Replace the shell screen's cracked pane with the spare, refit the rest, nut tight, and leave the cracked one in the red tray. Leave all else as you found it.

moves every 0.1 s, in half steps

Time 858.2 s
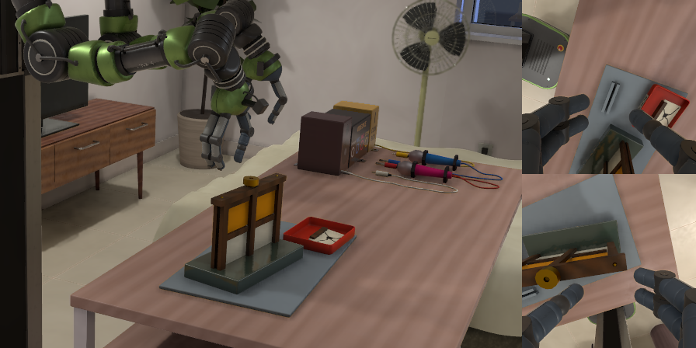C516 R492610648498600498440497420050t500466645i512533647m488533647e406570673 L507611746500600500599500488040t500529646i512472647m488472646e419585789

R498498501
hold
hold
hold
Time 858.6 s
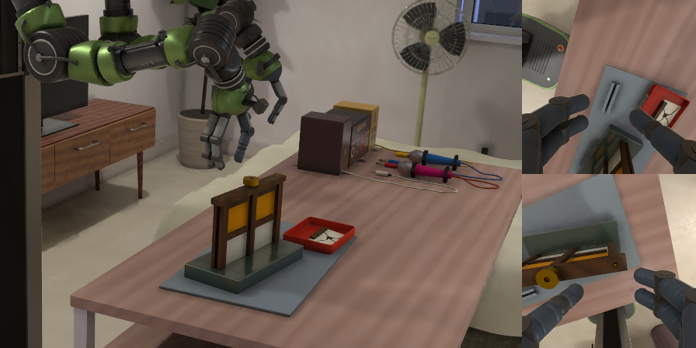C516 R492610649498600498440497420050t500466645i512533647m488533647e406570673 L507611746500600500599500488040t500529646i512472647m488472646e419585789

hold
hold
hold
hold
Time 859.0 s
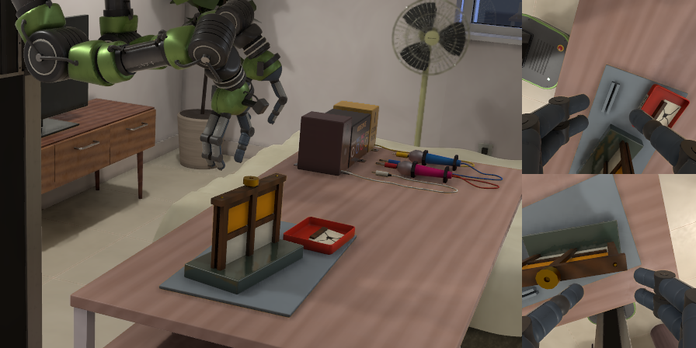C516 R492610649498600498440497420050t500466645i512533647m488533647e406570673 L507611746500600500599500488040t500529646i512472647m488472646e419585789

done
